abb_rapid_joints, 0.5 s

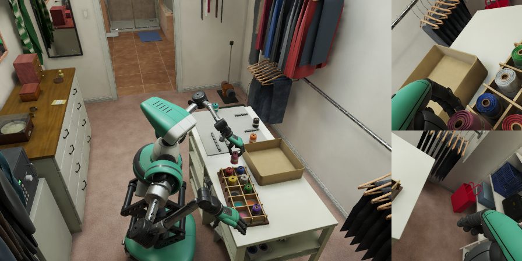R joints -60 77 117 108 96 -95 6, 377 -490 285, 0 0 -100, 100 0 0, 96, tips 15 -12 123, 21 106 124, 4 106 125, -13 107 122, -28 104 102. L joints 129 53 -98 128 76 -76 68, 474 102 160, 0 1 -100, -99 17 1, 30, tips 15 -22 124, 24 -66 126, 7 -67 125, -10 -40 64, -21 -39 58. Torso joints 167. Base. Camera 254 -1175 1293, -1 80 -60, 100 2 0
T_ROB_R: MoveAbsJ [-60.2,76.7,116.5,108.1,96.4,-95.1,6.1], vmax, fine, tool0;
T_ROB_R: g_MoveTo 96.0;
T_ROB_R: Set_thumb [15.0,-12.0,123.1];
T_ROB_R: Set_index [21.1,105.7,124.2];
T_ROB_R: Set_middle [4.0,106.3,125.3];
T_ROB_R: Set_ring [-12.5,106.7,121.6];
T_ROB_R: Set_little [-28.2,104.4,102.2];
T_ROB_L: MoveAbsJ [128.8,53.3,-97.6,127.6,76.4,-76.2,67.5], vmax, fine, tool0;
T_ROB_L: g_MoveTo 29.7;
T_ROB_L: Set_thumb [15.2,-21.9,124.3];
T_ROB_L: Set_index [23.7,-66.4,125.9];
T_ROB_L: Set_middle [6.5,-66.8,125.3];
T_ROB_L: Set_ring [-10.0,-40.2,64.4];
T_ROB_L: Set_little [-21.1,-39.0,58.5];
Set_torso [166.6];
Set_base [0.0,0.0,0.0];

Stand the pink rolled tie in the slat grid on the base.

T_ROB_R: MoveAbsJ [-60.3,76.6,116.2,108.1,96.4,-94.7,6.1], vmax, fine, tool0;
T_ROB_L: MoveAbsJ [123.5,26.8,-93.9,110.4,78.5,-67.2,58.4], vmax, fine, tool0;
T_ROB_L: g_MoveTo 27.2;
T_ROB_L: Set_thumb [15.3,-23.5,123.8];
T_ROB_L: Set_index [23.6,-65.5,125.7];
T_ROB_L: Set_middle [6.5,-65.9,124.7];
T_ROB_L: Set_ring [-10.1,-40.3,63.9];
T_ROB_L: Set_little [-21.1,-39.1,58.2];
Set_torso [168.0];
Set_base [0.0,-0.1,0.0];
